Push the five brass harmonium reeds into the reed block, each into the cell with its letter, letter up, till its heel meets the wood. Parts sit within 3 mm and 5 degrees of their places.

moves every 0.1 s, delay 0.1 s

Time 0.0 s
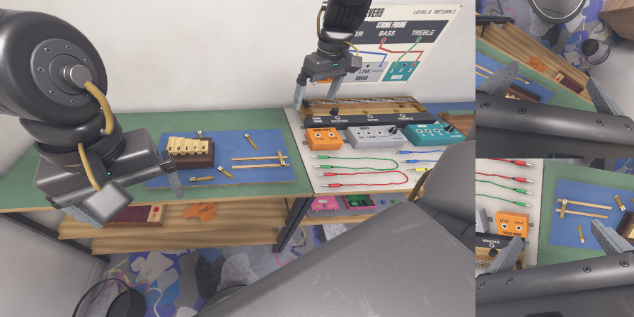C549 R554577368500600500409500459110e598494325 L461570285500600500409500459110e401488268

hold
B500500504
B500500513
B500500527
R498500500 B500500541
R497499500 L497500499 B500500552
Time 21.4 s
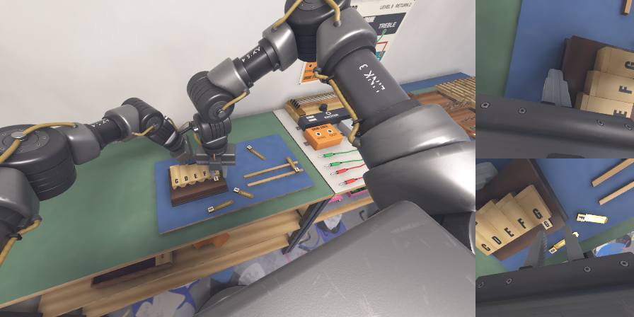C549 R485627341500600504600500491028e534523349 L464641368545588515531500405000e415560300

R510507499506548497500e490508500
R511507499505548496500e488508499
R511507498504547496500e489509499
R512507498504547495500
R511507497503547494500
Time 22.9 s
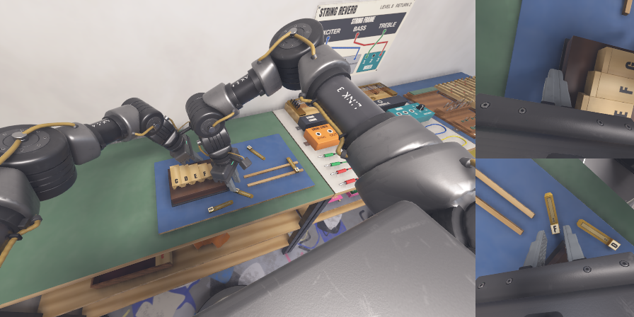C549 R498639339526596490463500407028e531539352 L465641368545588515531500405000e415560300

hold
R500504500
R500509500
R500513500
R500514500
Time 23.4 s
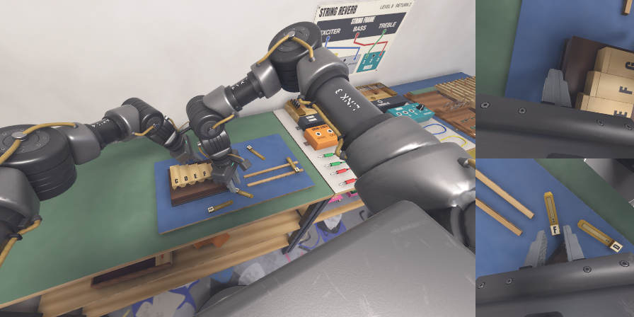C549 R498641339526596490464500407028e530540352 L464641368545588515531500405000e415560300

R500513500
R500511500
R500507499
R500503499500501500472
R500500500
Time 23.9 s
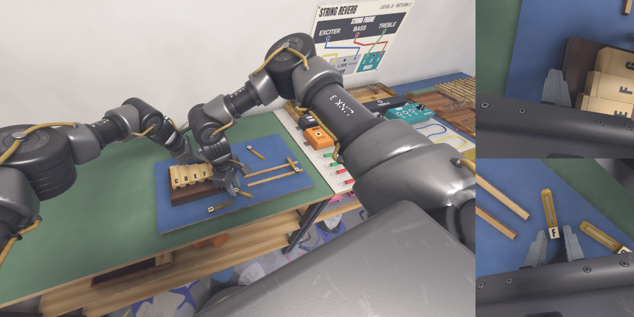C549 R498646338526596490464500407028e529545352 L464641368545588515531500405000e415560300

hold
hold
R500498500
R500494500
R500487499500499500500
R497479496500492500500
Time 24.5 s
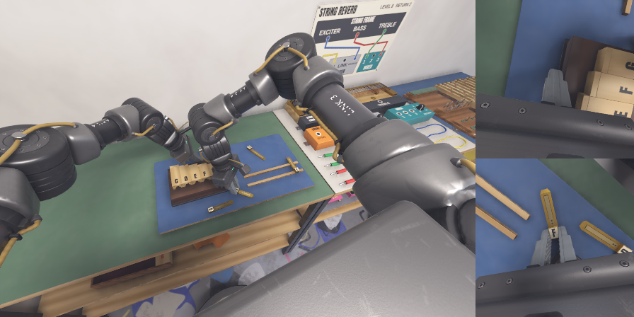C549 R498646338526596490463500407014e530544352 L464641368545588515531500405000e415560300

R493473493500483500500e489473493
R490475491500470500500
R489481490500460500500
R488487490500453500500
R488490491500452500500
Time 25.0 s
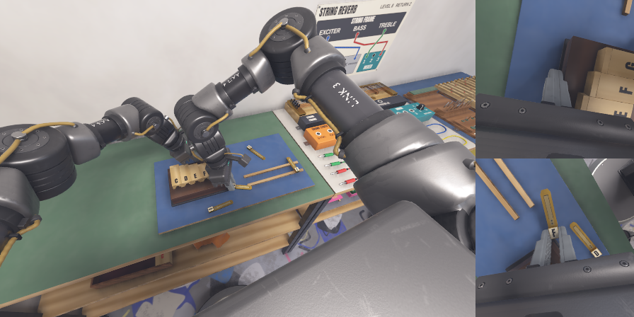C549 R495635336527596500499500400014e524533349 L464641368545588515531500405000e415560300

R488493491500452500500e478486486
R487495491500453500500e481486487
R486495490500452500500
R486495490500452500500
R486495489500452500500
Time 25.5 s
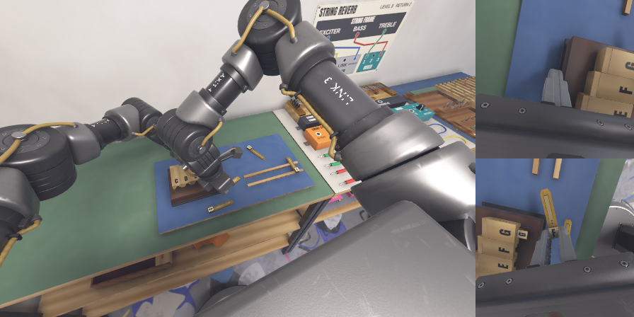C549 R488631331519596520574500432014e514526343 L464641368545588515531500405000e415560300

R486495488500453500500
R485495488500456500500e498491496
R485496488500459500500
R489504491500465500500
R493512495500472500500
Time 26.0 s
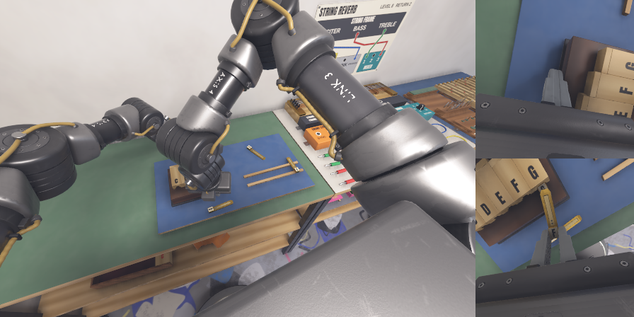C549 R481629325499596528600500505014e512522340 L464641368545588515531500405000e415560300

R497516501500483500500
R498514504
R499508503
hold
hold
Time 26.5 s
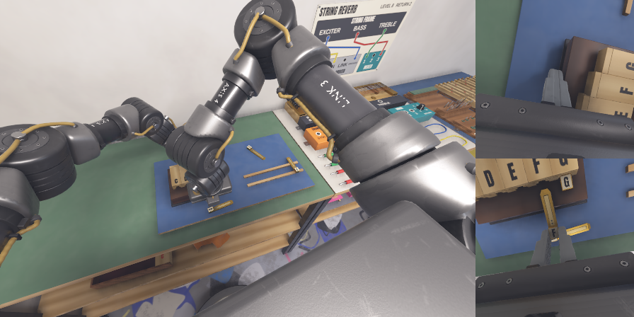C549 R478635325491596526595500531014e513529343 L464641368545588515531500405000e415560299

hold
hold
R499501503 L501500499
R497501506 L501500498
R497501508 L501500497
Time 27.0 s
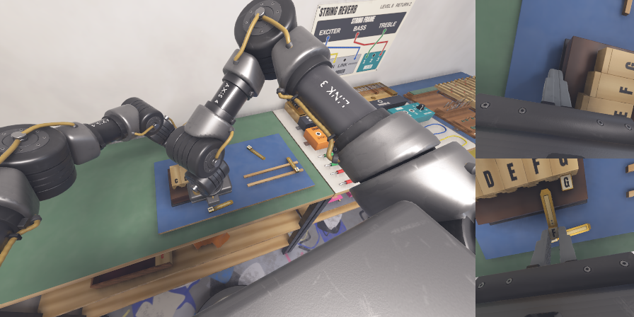C549 R478635325491596526595500531014e513529343 L465641368545588515531500405000e415560300

R497500510 L501500496
R496500512 L501500497
R495499515501500501500
R493500520
R492500526
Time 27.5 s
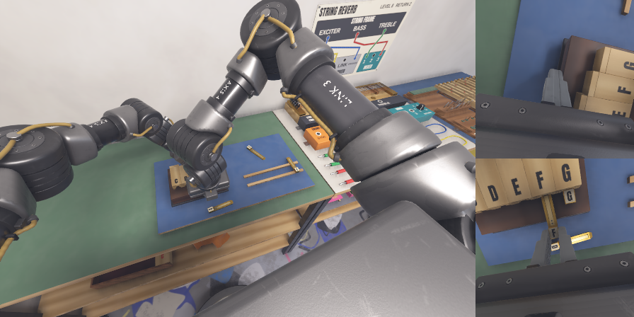C549 R477635330492596525595500531014e516530345 L465641368545588516531501405000e414560299

R491500527
R492500525e505499502
R493500520
R495500515
R497500510
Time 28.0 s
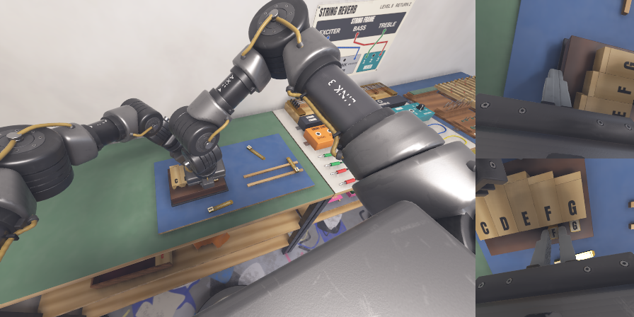C549 R473636340491596526595500531014e520530346 L465641368545588516531501405000e414560299

hold
hold
R499500504 L501500498
R500500501500500500510 L500500500
R500500500500500500509
L500500501
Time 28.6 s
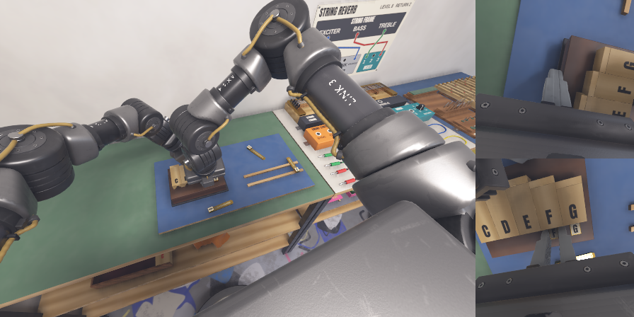C549 R473636340491596525595500531014e520530347 L465641368545588516531501405000e414560299

hold
R500499499 L500500500
R500494498 L496500500
R501488497 L492500500
R503482497 L487500498
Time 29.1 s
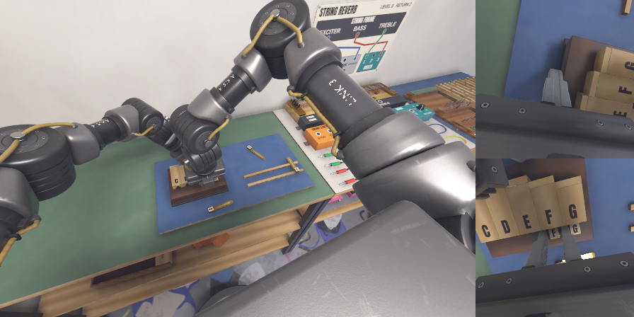C549 R473635340491596525595500531023e520530346 L464641368545588515531500405000e415560299

R508481498500500500505 L485500495
R518486503 L485500494
R530496507499500499500 L487499495
R543502511498500499500 L493500497
R551504513497500499500e550499513 L498500499
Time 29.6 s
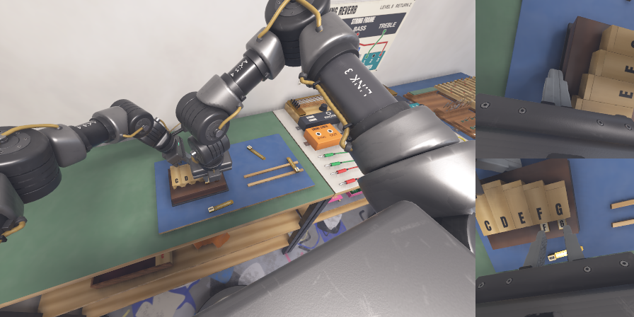C549 R480628341491596525595500531028e528524348 L458641366545588515531501405000e409559298

R555504514e556500511
R556504513498500499500e564508511
R555504512497500499500e568516508
R555504513497500499500
R555504513497500499500e570517497
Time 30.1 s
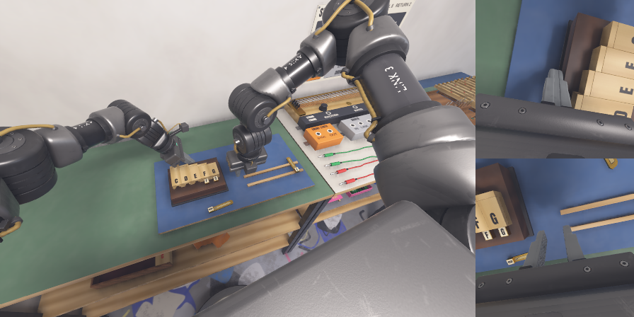C549 R507630347493598521595501532028e557527353 L457641366545588515531500405000e408559298

R555504513497500498500e569519492
R555504513497500498500e566515486
R555504513
R553504513498500499500e560515478
R552504512498500499500e557519475
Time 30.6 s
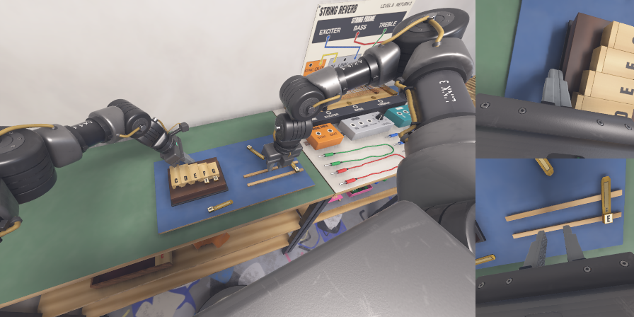C549 R534632353494599516595500532028e591534348 L457641366545588515531500405000e407559297

R547505511498500499500
R540505510
R525507507
R512509503
R502507500
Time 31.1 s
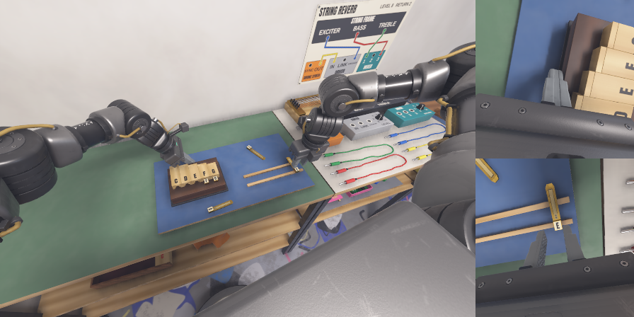C549 R556635358495599513595500532028e613542337 L457641366545588515531500405000e407559297

R500503500
hold
R500500500
hold
R499502500
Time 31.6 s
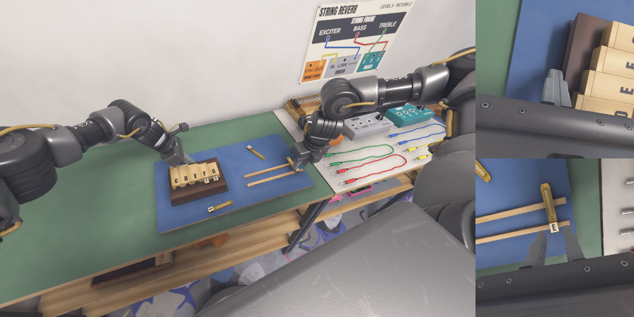C549 R557637359495599514595500532028e613543336 L457641366545588515531500405000e407559297

R499506500
R499511500499501500500
R499513500
R499513500
R500512500
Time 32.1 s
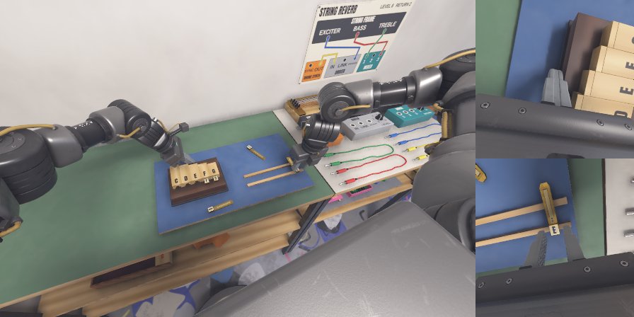C549 R556641359496599513595500531028e612545338 L457641366545588515531500405000e408559297

R500509500
R500504500e502507499
Re502505499
R500500499
hold
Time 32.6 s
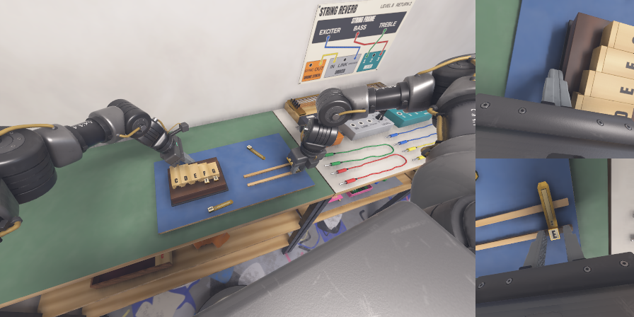C549 R556644359495599513595500531028e612548338 L457641366545588515531500405000e407559297

hold
R500500500500500500472
hold
hold
hold
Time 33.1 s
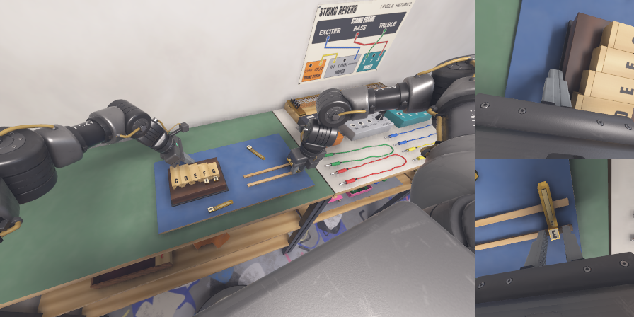C549 R556644359495599513595500531018e612548338 L457641366545588515531500405000e408559297

hold
hold
R499496499
R497491498
R488487494
R474487488
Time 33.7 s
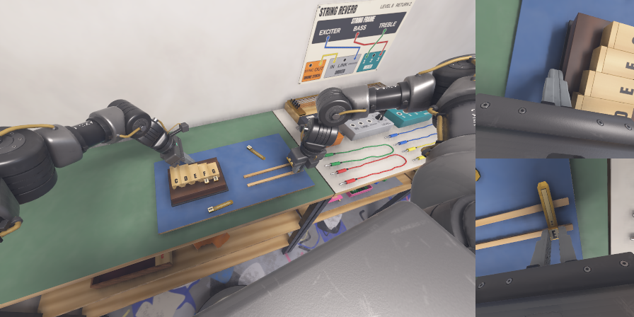C549 R556643358495599513595500531014e612547338 L457641366545588515531500405000e407559297

R461488482
R451489478
R446489475
R445489474e436487525
R446489474e431486520
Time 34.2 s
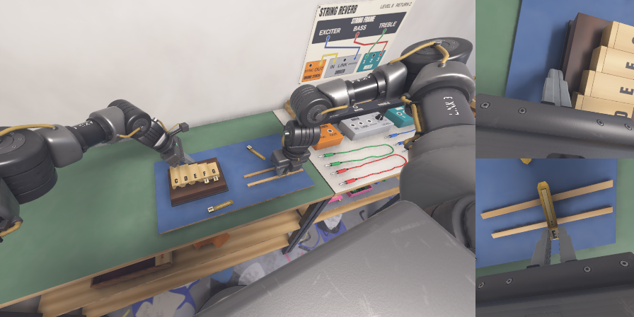C549 R537637350495599513595500531014e594543348 L457641366545588515531500405000e408559297

R446489474
R446490474
R445489474e428486504
R445489474e426477497
R445489474e427476490
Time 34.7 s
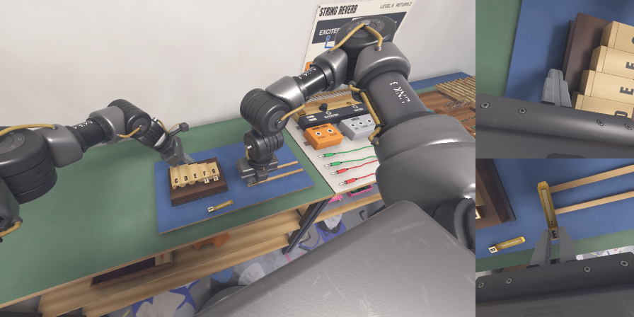C549 R510632337496599513595500531014e559537355 L457641366545588515531500405000e408559297

R446489474
R446489474
R449490476
R454493478
R464502483
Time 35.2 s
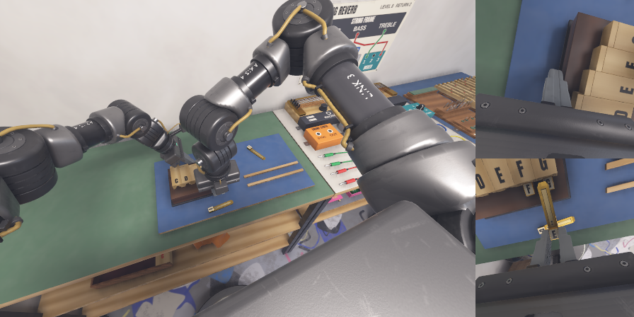C549 R483627324496599513595500531014e527529349 L457641366545588515531500405000e408559298

R476516489
R488523497
R496522503e494514500
R499514505e496508499
R500506502e499504500
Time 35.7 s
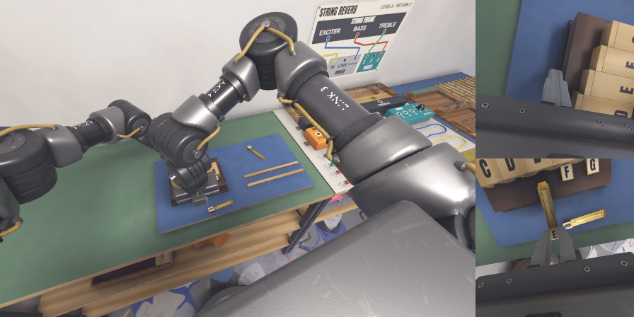C549 R471633320496599513595500531014e515535345 L457641366545588515531500405000e408559297

R500501500
hold
hold
R499500504 L501500499
R498501507 L501500498
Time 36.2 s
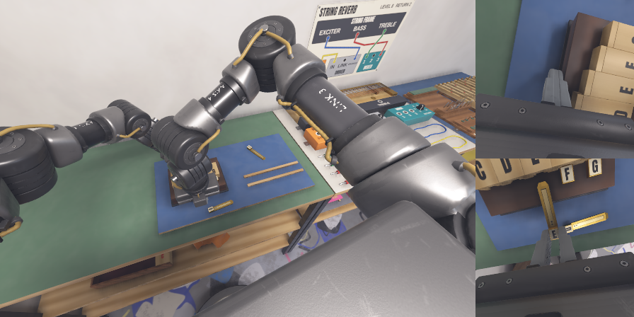C549 R471635321495599513595500531014e515536345 L457641366545588515531500405000e408559298

R498501509 L501500496
R497500511501500500500
R495500515 L501499497499500499500
R494500519
R492499524
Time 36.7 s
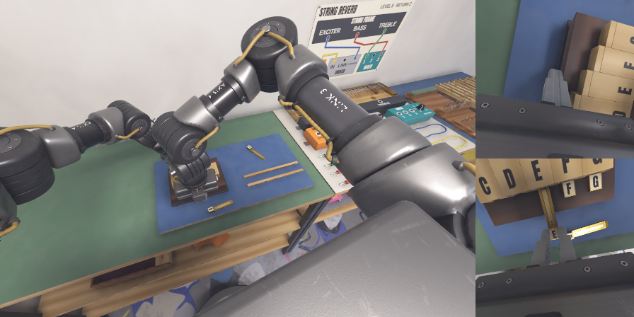C549 R470636325496599512595500531014e516537346 L457641365546588516532500405000e406559297

R491499526
R491500528
R491500527
R493500522
R495500516
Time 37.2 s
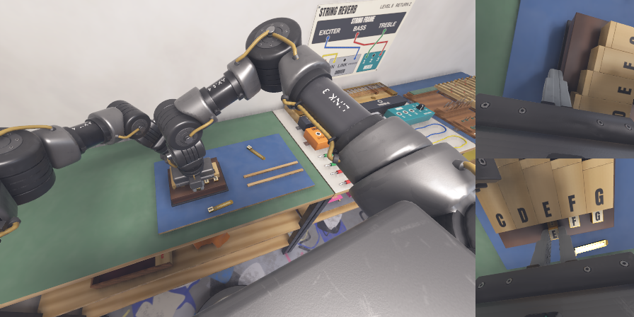C549 R466636336496599512595500531014e518537347 L457641365546588515532500405000e407559297

R497500510
hold
R497500509503501501500 L501500496499500500500
hold
hold
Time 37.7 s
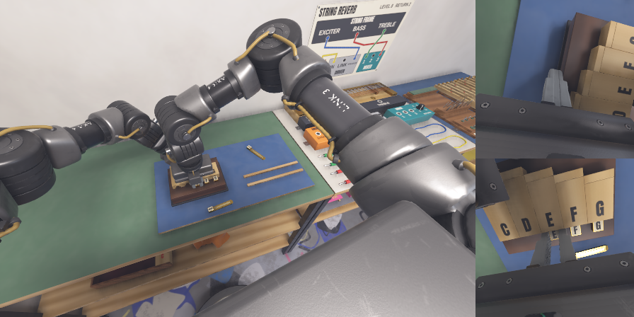C549 R465636338496599512595500531014e518538348 L457641366546588516532501405000e406559297

hold
R499500505502500500500 L500500498
R500500501500500500510 L500500500
R500500500500500500509 L500500501
hold
hold
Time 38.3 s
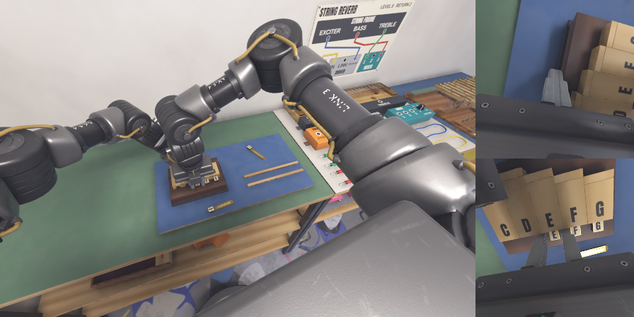C549 R466636338496599511595500531024e519538347 L457641366546588515532500405000e407559297

R500498499 L499499499
R500493498 L496499500
R501487496500501500500 L492500500
R503483494501505500500 L488500498
R504483492501512500505 L485500495
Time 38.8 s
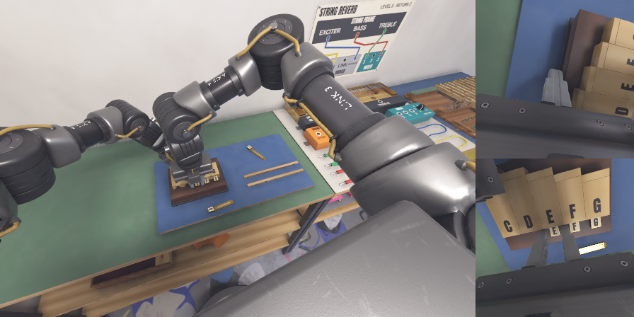C549 R466632337496599512595500530023e519536347 L455641366546588515532500405000e407559297

R506491489503525500500e492492495 L484499493
R508501485504536500500e483490490 L487499494
R511508483505544499500e477492487 L492500497
R512508483505549499500e473491483 L497500499
R513509482505552498500e471493481
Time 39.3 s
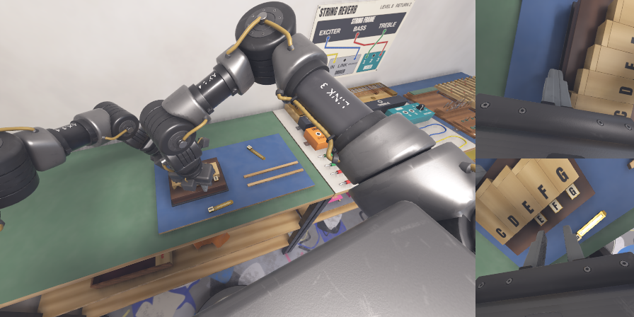C549 R470631330505598518597500477028e513531344 L449641363546588515532500405000e401558295

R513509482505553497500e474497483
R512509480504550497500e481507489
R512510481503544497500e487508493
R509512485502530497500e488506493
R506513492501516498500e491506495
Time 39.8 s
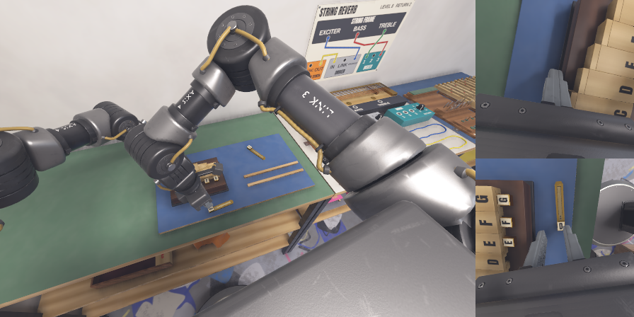C549 R476636321523596513549500413028e502532337 L449641363546588515532500405000e401558295

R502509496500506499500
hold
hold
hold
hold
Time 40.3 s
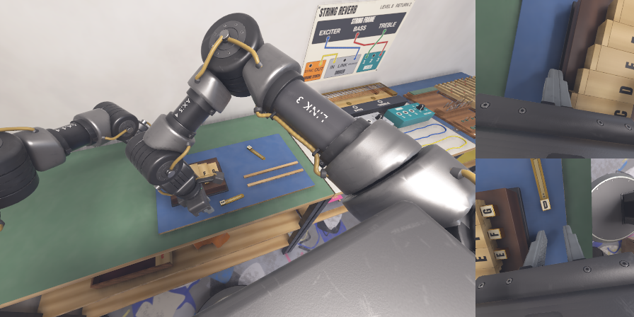C549 R477639320526596511541500409028e500534336 L449641363546588515532500405000e401559295

R505498503
R512496508 L500500499
R521494514
R525495517500499501500 L501500500
R520500513
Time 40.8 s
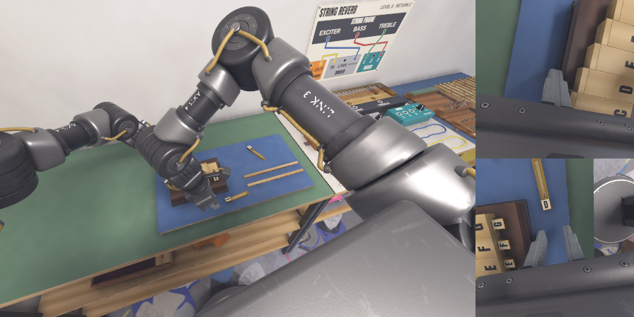C549 R483637323525596511541500409028e504532338 L449641363546588515532500405000e401559295

R512506507500500500500
R504507502
hold
hold
hold
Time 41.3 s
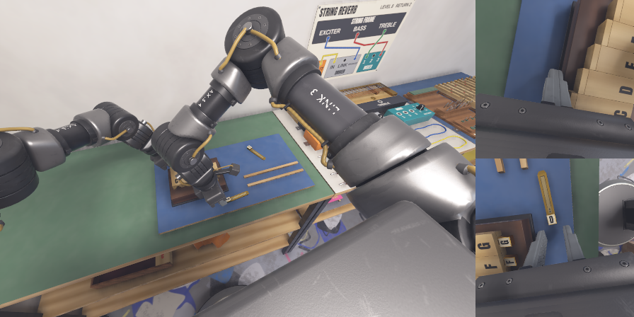C549 R487639326525596511541500409028e510533342 L449641363546588515532500405000e401559295

hold
hold
R504502503
R508506506
R511511507
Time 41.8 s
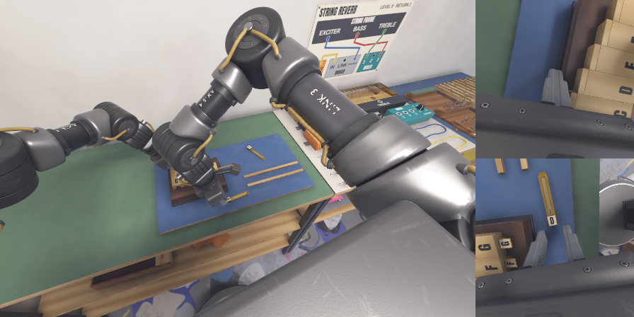C549 R488639327525596511541500409028e510533342 L449641363546588515532500405000e401559295

R509514506
R505514503e502509503
R501512501e499507501
R500507500e497504499
R500503499500500500472
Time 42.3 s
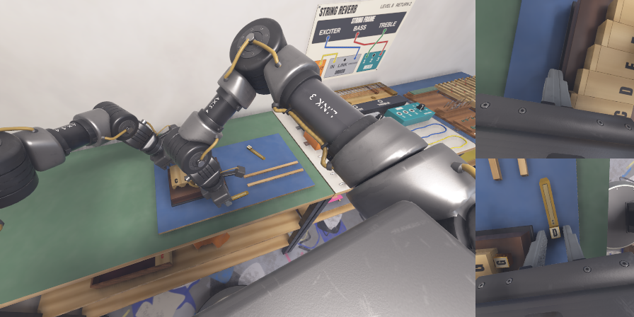C549 R491645329525596511541500409028e512537344 L449641363546588515532500405000e401558295

hold
hold
hold
hold
R500495500
R499488499500499500500
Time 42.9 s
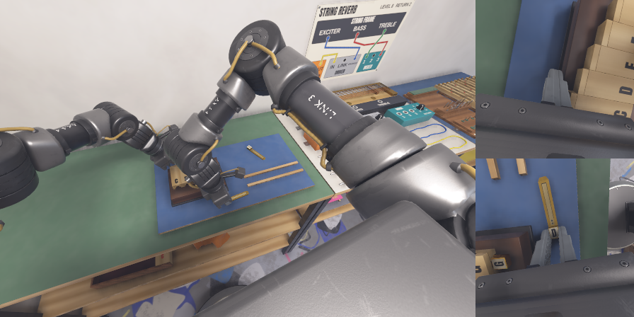C549 R491646329525596511541500409014e511538344 L449641363546588515532500405000e401559295

R494477496500494500500
R487469493500486500500
R480471490500472500500
R475479487500460500500
R473487486500454500500e478482479
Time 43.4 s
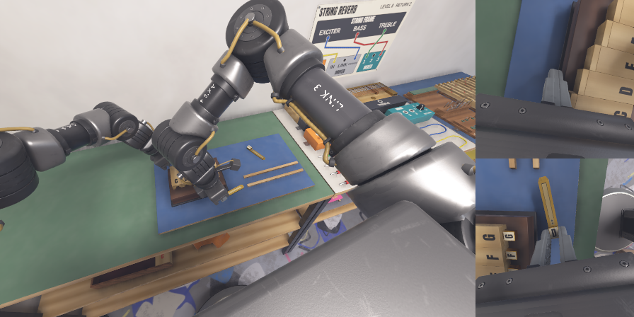C549 R486635326522596516559500419014e509528340 L449641363546588515532500405000e401559295

R472490486501452500500
R473492486500453500500
R473493485500453500500
R474493486500458500500
R477495487500464500500e494493492
